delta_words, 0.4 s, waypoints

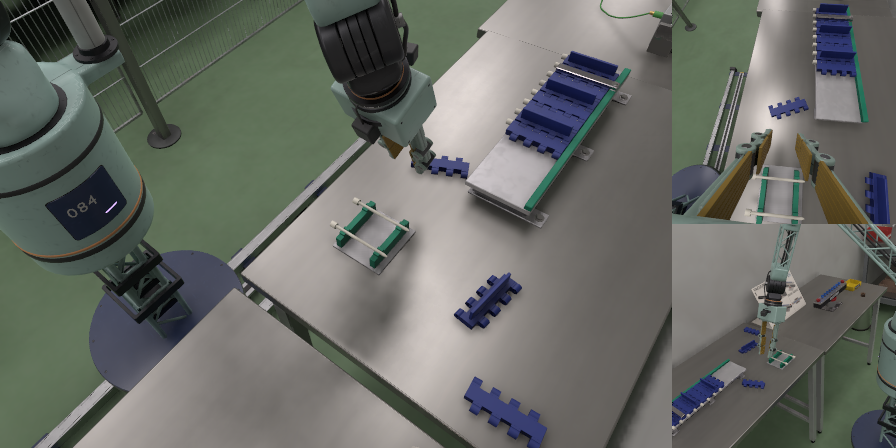R 76 639 626, 23 92 33, 75 5 -66, 47. Camera 779, -7 80 60, 100 8 0

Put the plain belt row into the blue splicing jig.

R right 42 down 32 away 56 tipaway 5 ccw 23 tipright 6
